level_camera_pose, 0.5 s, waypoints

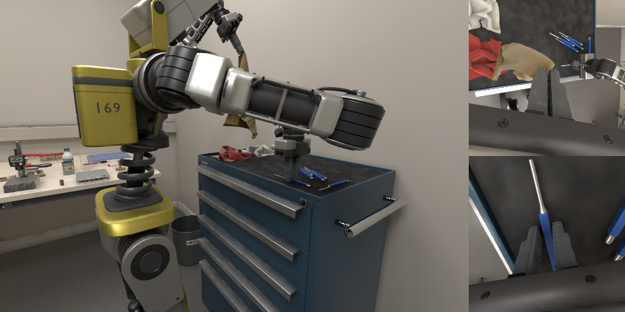R 179 203 671, -1 100 0, 83 1 56, 16. L 22 -241 966, 49 87 -11, 30 -29 -91, 2. Base. Camera 614, 0 20 98, 100 0 0
R545551418499600500583501556016 L505440492549587489530471409002 B500500500

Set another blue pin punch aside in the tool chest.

R545539418499600500583501556016 L505440492549587489530471409000
